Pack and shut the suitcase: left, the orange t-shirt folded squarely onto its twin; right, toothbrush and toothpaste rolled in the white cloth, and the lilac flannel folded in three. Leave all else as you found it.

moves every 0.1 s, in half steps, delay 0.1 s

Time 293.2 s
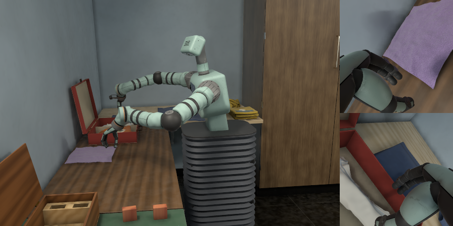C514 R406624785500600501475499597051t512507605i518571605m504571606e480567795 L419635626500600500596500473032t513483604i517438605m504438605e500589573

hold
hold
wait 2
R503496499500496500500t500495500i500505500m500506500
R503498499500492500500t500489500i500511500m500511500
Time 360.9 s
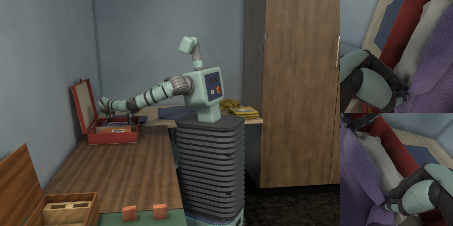C514 R421647787481598497444492583000t513533605i518541605m504541606e498581813 L381646786475596510486507401000t512473603i517466602m504464604e442599712

R505508487 L505510478
R506508487e503522486 L505508482
R504508491 L505510485
R503508495 L505510489
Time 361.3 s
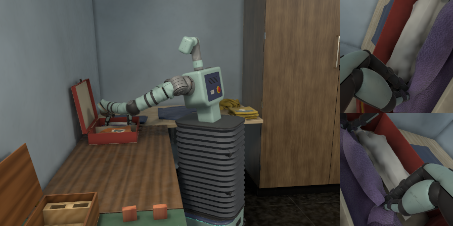C514 R421649783481598498444491583000t513533605i518541605m504541606e498584810 L381649780475596511486508401000t512473603i517466602m504464604e442601707

R504508496 L504510493
R504508497498500499500 L504510496497500501500
R503508499 L504508497
R504506500 L503506499
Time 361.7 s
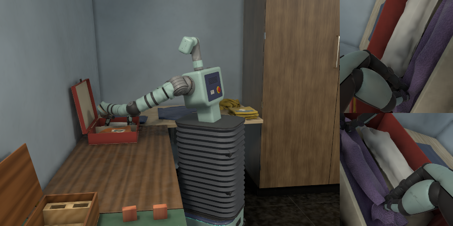C514 R421652782482598497444492583000t513533605i518541605m504541606e499586808 L381652779475596510486507401000t512473603i517466602m504464604e443603706

L504502500
hold
L503498499
hold
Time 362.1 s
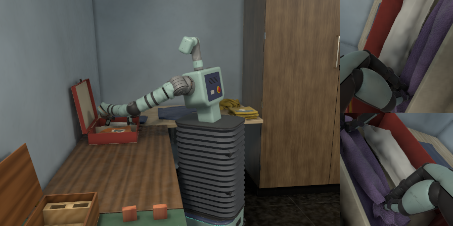C514 R421653782482598497444492583000t513533605i518541605m504541606e499587807 L381653778475596510486506401000t512473603i517466602m504464604e443603707

hold
R502496501496500500500
R502496501492498498500
R503496504491498496500
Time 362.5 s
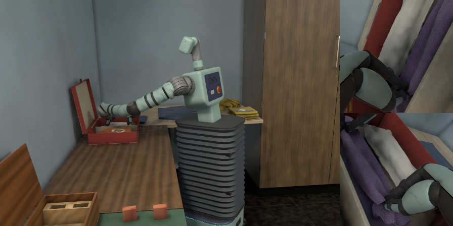C514 R421653782482598494443495582000t513533605i518541605m504541606e499586808 L381653778475596510486506401000t512473603i517466602m504464604e443603707

R503496504489498495500
R504496502487496495500
R503496504485496495500
R501494503485496495500
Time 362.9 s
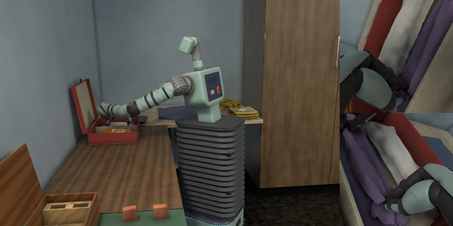C514 R421653782486598486442504581000t513533605i518541605m504541606e499586811 L381653778475596510486506401000t512473603i517466602m504464604e443603707

R501494503483496494500
R502496505483496494500
R503496504483496494500
R503496504483496494500
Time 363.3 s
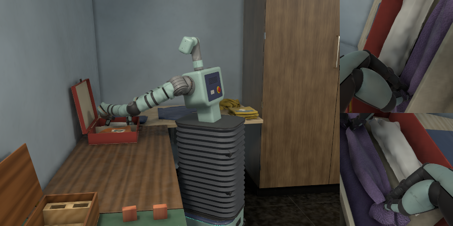C514 R421653782492596473440517578000t513533605i518541605m504541606e500586815 L381653778475596510486506401000t512473603i517466602m504464604e443603707

R503496504485498495500
R502494501487498495500
R501494503488496496500
R501496503490498497500
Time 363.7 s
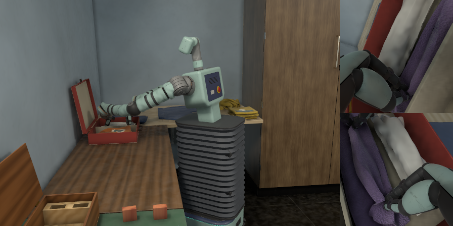C514 R421653782497592462439529574000t513533605i518541605m504541606e501587818 L381653778475596510486506401000t512473603i517466602m504464604e443603707

R504498502493498496500
hold
hold
R504496502502502501500
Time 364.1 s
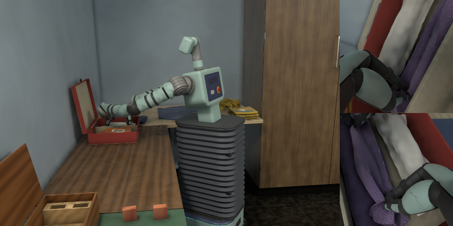C514 R421653782499591459439532572000t513533605i518541605m504541606e501588819 L381653778475596510486506401000t512473603i517466602m504464604e443603707

R504496502505502503500 L504498502498498499500
R503496499508502502500
R504498500508502502500 L504498500498500499500
R504498500510502503500 L503498499
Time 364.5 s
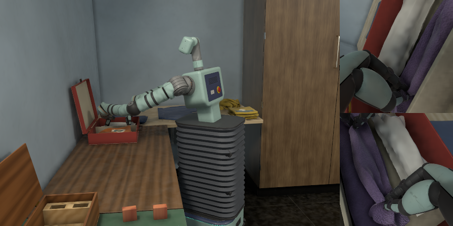C514 R421653782497593463439528574000t513533605i518541605m504541606e500587818 L381653779476597509486505401000t512473603i517466602m504464604e443603707

R503498499514502503500 L502498501499500497500
R504498497514502503500
R505498498513502505500 L504498502496498498500
R504500500516504504500
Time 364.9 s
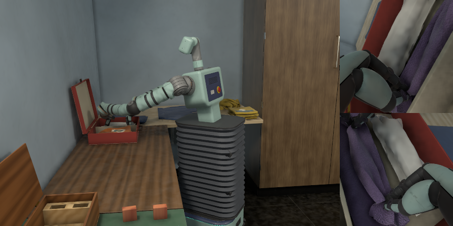C514 R421653782495596472440519578000t513533605i518541605m504541606e500587815 L381653779477597508487505401000t512473603i517466602m504464604e443602708

R504500500514504503500 L502498501498500499500
R505498498514502503500 L503498499498500499500
R505498498513502505500 L504496500496498498500
R504498500512502504500 L504496502
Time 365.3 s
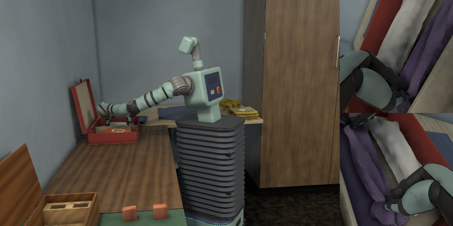C514 R421654782492598483441509580000t513533605i518541605m504541606e499587811 L382654779478597505487503401000t512473603i517466602m504464604e443601710

R504496502510502503500
R503496499508502502500 L504496502499500497500
R504498497506502501500
hold
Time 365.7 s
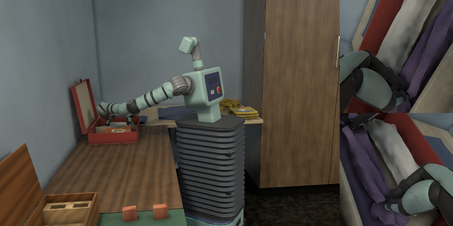C514 R421654782490599490442502582000t513533605i518541605m504541606e499587808 L381654779480598504488502401000t512473603i517466602m504464604e443601711

hold
hold
R506496501t502521491i498488494m500495496 L504494497t503478491i498511493m500505496
R510498498t501506497i500503500m499506499 L504494496499502502500t502489497i500497500m499494500
R508498497499498502500t500489499i500517501m499520501e497494501 L504494496t501504501i501480503m499484502
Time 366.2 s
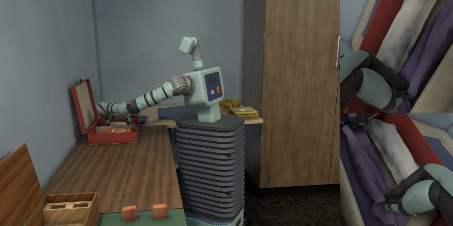C514 R421654782489599491443502582000t513533605i519542605m504542606e499587808 L381654779480598504488502401000t512473603i517465603m504463604e443601711

R506496496t499481500i498520500m499521500e498494499 L504496496t501509501i501474503m499481501
R506496496500500500500t500479500i498521499m500519499 L503496495t501512502i500478501
R508496497t500488500i499513499m500508499 L503494495t500508501i499488500m500488500
R508496497i499508499 Li499497500m500494500
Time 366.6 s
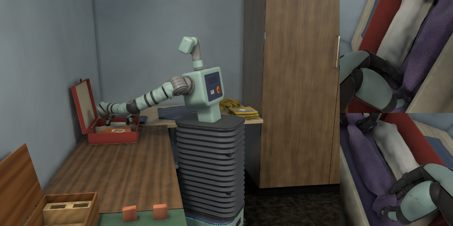C514 R422654781489599490442501582029t513519605i518559606m503562605e499586808 L381654778480598504487501401021t513478604i518443605m503446605e443601710

Rt500499500 L504496497
R506496496m500499500 L503496495i500501500
R507496495
R506496496i500499500 L504496497
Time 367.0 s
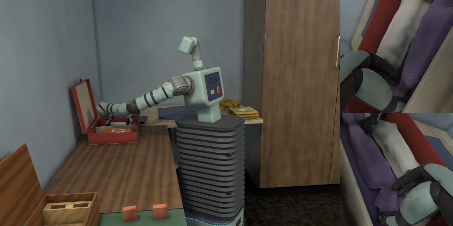C514 R423654780489599491442501582038t513515604i517567605m504564605e499586808 L381654777480598504487501401030t513482604i517440605m503440605e443601709

R506496496t500505500m500499500
Rt500511498i500494500m500497499
Rt501516497i500491500m500495499
Rt501512497
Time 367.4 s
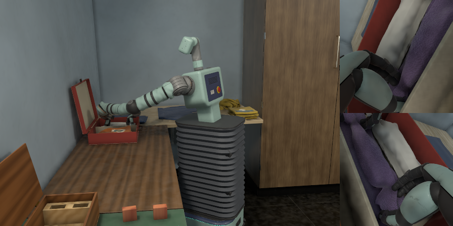C514 R423654780489599490442501582033t513519604i517565605m504563605e499586808 L381654777480598504487501401029t513482604i517440605m503440605e443601709

Rt500504500i500496500
Rt500499501m500498500
Rt499496501
Rt500497501i501501500m500499501
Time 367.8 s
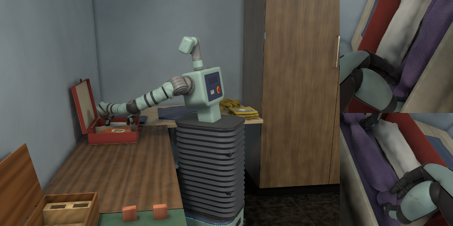C514 R423654780489599490442502582018t513528603i517558605m504559604e499586808 L381654777480598504487501401029t513482604i517440605m503440605e443601709

Rt500497501 L504494500
R504490502498500499500t500497501i500502500 L504488500
R504482502 L504482500499498502500
R501476503496500498500 L505476503497498501500
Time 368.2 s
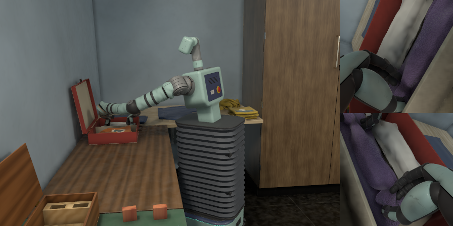C514 R423653780490599490442502582023t513524604i518560605m504558605e499585809 L381652777479598504488501401029t513482604i517440605m503440605e442601708

R501470503495500497500t500492501i500503501m500504500 L506470505497498501500
R503464504493498496500t500491501i500504501m500506500 L504466504495498502500
R502464505489498495500m500505500 L504464504492498503500
R502468505487498495500t500496500 L505466507489498504500
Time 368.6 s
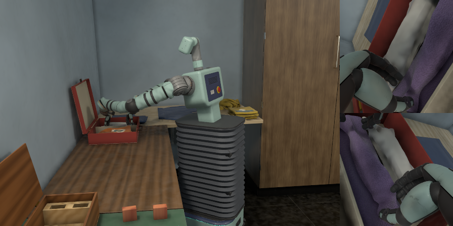C514 R423646780493598484442509581034t513516605i517563606m503563605e498582813 L382646778478598499489497401029t513482604i517440605m503440605e441598707

R501470507488498496500 L504470506489498504500
R502476505491498496500 L504474504
R503482504493498496500 L505480503495500502500
R504488502 L504488502
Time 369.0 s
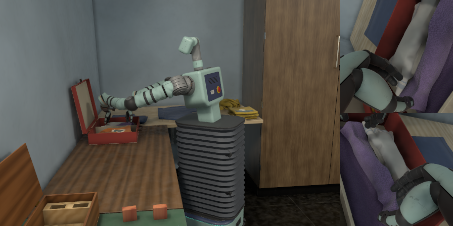C514 R423642781496597477441517579036t513515605i517564606m503564605e498580816 L382641779476597493490491401029t513482604i517440605m503440605e440595708

R504492502497500501500
hold
hold
R508486506502498501500 L504492500501496498500t500501500i500498500m500498500
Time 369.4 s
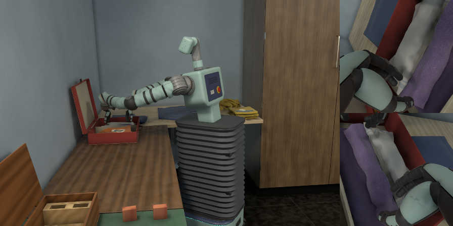C514 R423641781496597475441518579036t513515605i517564606m503564605e499580817 L382641779476597493490490401029t513482604i517440605m503440605e440594709

R514476512504496502500 L504490500501492498500t500507500i500492500m500492500
R521468517506494501500 L504488502501490498500t500513500i500487500m500487500
R524464519506492501500 L505486503502488496500t500517500i500483500m500483500
R525460522506490501500 L505486503502484496500t500519500i500482500m500482500e496490498
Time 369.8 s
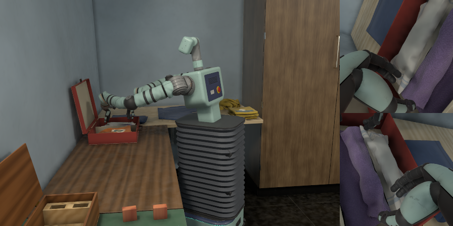C514 R426635785496598479437514577036t513515605i517564606m503564605e500576824 L382639779479597492497491400052t513493605i517428605m503428605e439594708

R526458524506490501500 L504486500503484495500t500518499i500486500m500482500
R529460528508488502500e513470540 L504486500503482495500i500491499
R532464530508486502500e516470544 L508488502504478496500i500494499
R537468534505484503500 L510488503504476497500
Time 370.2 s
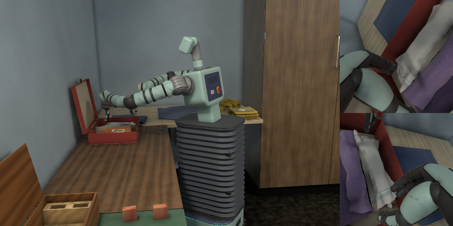C514 R431628790496599484431509572036t513515605i517564606m503564605e502571831 L382637779483598491510493401081t513509604i517414605m503411605e439592706

R541472539506480501500 L510490503504474497500
R544472542506478501500 L513488505505472498500
R546474543504478500500 L516490504505470498500
R546476546504476500500 L517490502506468496500
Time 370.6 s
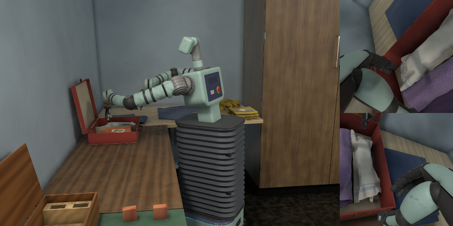C514 R441621800497599488420504559036t513515605i517564606m503564605e511565847 L385636780487599492533496406081t512510603i518411604m503410605e439592701

R545478545506474501500 L519492503506468496500
R544482542508474502500 L519492503506466496500
R538484539506476501500 L519492503506464496500
R532486534504476500500 L519496503505464498500
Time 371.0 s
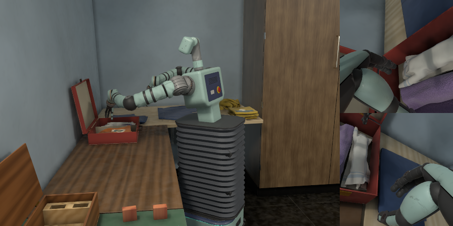C514 R449618808497600492410501544036t513515605i517564606m503564605e519564857 L388635781492599494554499416081t512510603i518411604m503410605e439593699

R529490532504478500500 L518498505505464498500
R525492530503480499500 L516498504504464497500
R522492527503480499500 L516498504504464497500
R523492525502482501500 L516498504503464499500
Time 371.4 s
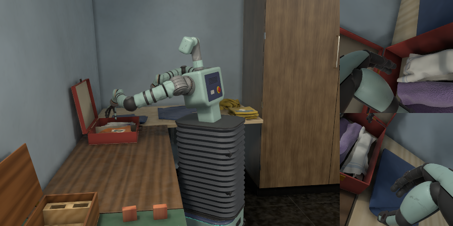C514 R456616816498600495404500527036t513515605i517564606m503564605e531564866 L392635782495600495577501436081t512510603i518411604m503410605e439594699

R521492524502482501500 L517500502503464499500
R520494523503482499500 L517502502503464499500
R518494522503484499500 L514504503503466499500
R517494520503484499500 L514504503503468499500
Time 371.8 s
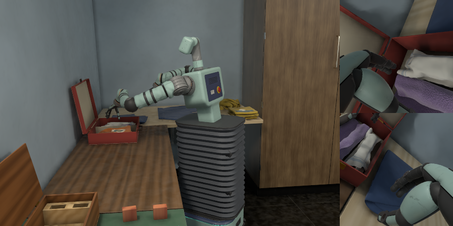C514 R460615822499600497401499514036t513515605i517564606m503564605e538564871 L395636782497600497591501460081t512510603i518411604m503410605e440596703

R514494516502484501500 L514504503503468499500
R512494513500484500500 L513504502503470499500
R511494510501484498500 L513504502503472499500
R509496509503486499500 L513506500501474498500
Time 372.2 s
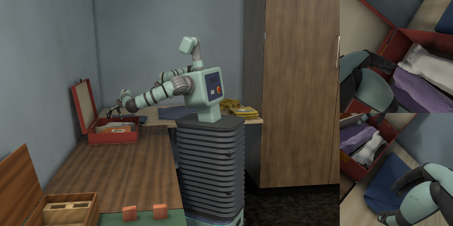C514 R462615825500600498400500501036t513515605i517564606m503564605e543564873 L398638783499600498598501482081t512510603i518411604m503410605e441599707

R507496508502488501500 L511506501501476498500
R506496505502490501500 L511504501503478499500e503502521
R504496504502490501500 L509504500502480501500
R504496502500490500500 L507504499500482500500
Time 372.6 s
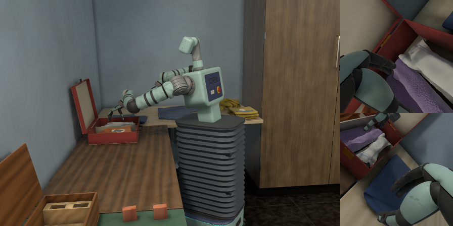C514 R463615827499600500400499493036t513515605i517564606m503564605e546564874 L399639783500600499600500498081t512510603i518411604m503410605e442600710

R504498500501492498500 L509502500500484500500
R503498499503494499500 L506500501500486500500
R503496499500494500500 L504502500501490498500
hold
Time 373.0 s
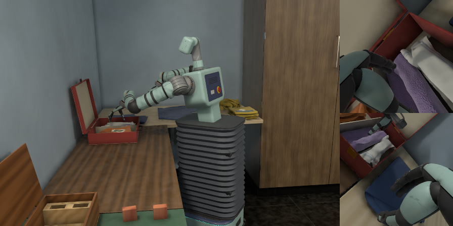C514 R464615827500600500401500487036t513515605i517564606m503564605e547564874 L401641784500600500599500510081t512510603i518411604m503410605e443601713

L504496497500498500500
hold
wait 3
R501498498 L501498498
R499498497 L499498497
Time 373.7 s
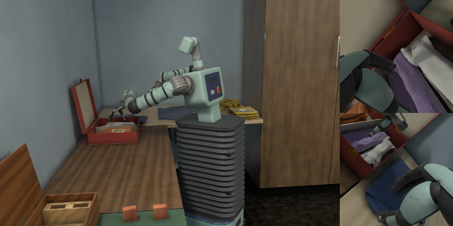C514 R464615827500600500401500486036t513515605i517564606m503564605e547564874 L401641784500600500599500511081t512510603i518411604m503410605e443601713

hold
hold
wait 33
L504502497
L504506497501502503500
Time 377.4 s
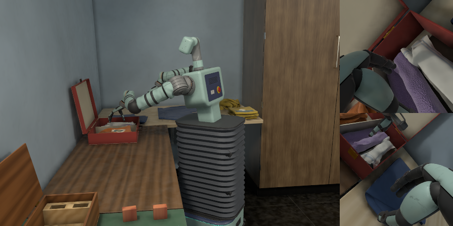C514 R463615827500600500401500486036t513515605i517564606m503564605e546564874 L401641784500600500599500511081t512510603i518411604m503410605e443602713

L505512498
L506518496
L506522496499502502500
L504522496
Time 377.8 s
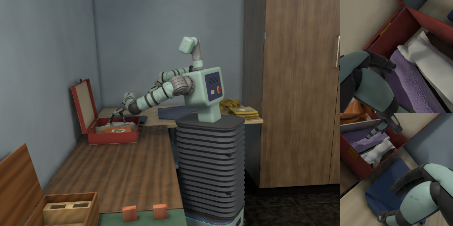C514 R463615827500600500401500486036t513515605i517564606m503564605e546564874 L401645783499600500600501510081t512510603i518411604m503410605e444603713

L504524497501502503500
L504524497
L504522497
L504518497
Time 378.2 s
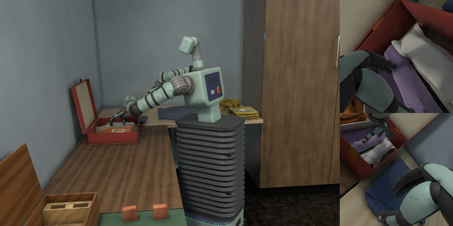C514 R463615827500600500401500486036t513515605i517564606m503564605e546564874 L402652783498600500600502509081t512510603i518411604m503410605e445606712

L504514497
L503508499
L503502499
hold
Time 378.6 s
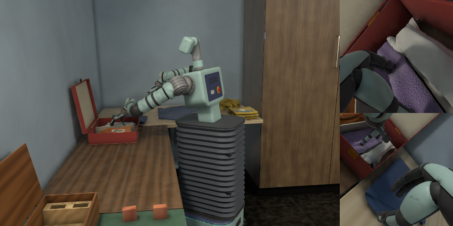C514 R463615827500600500401500486036t513515605i517564606m503564605e546564874 L402654783498600500600502509081t512510603i518411604m503410605e446607712

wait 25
L501498498
hold
L503500499
hold
hold
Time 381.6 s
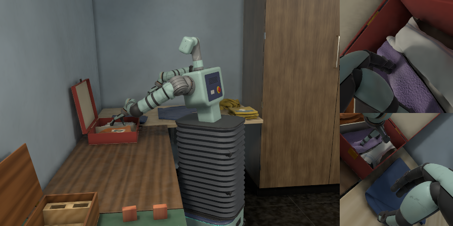C514 R463615827500600500401500486036t513515605i517564606m503564605e546564874 L402655783498600500600502509081t512510603i518411604m503410605e446607712

L501498498
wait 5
L503498495
L502500492
L501498489
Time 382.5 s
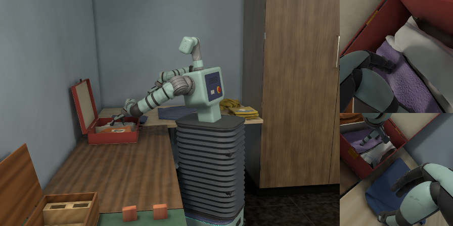C514 R463615827500600500401500486036t513515605i517564606m503564605e546564874 L402655782498600500600502509081t512510603i518411604m503410605e446607711

L503496486500502500500
L504496484
L503496486500502500500
L502498487
